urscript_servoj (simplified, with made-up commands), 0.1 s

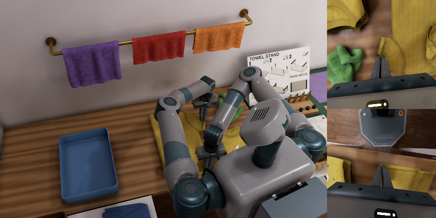R joints 86 14 -112 135 -109 76 -47, 343 -27 815, 0 0 -100, 17 98 0, 4. L joints 85 -11 -106 57 95 -75 58, 634 -168 815, -1 0 -100, 18 98 0, 4. Torso joints 687. Base. Camera -296 503 2099, 62 -29 -73, -42 -91 0
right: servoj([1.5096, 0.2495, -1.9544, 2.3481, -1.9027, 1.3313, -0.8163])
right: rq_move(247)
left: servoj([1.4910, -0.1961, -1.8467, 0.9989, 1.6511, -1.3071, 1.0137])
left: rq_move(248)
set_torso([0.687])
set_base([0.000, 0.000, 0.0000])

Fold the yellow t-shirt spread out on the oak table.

right: servoj([1.5185, 0.2341, -1.9528, 2.3408, -1.8820, 1.3422, -0.8212])
right: rq_move(248)
left: servoj([1.5037, -0.1717, -1.8342, 1.0366, 1.6533, -1.2999, 1.0242])
set_base([0.000, 0.000, 0.0001])
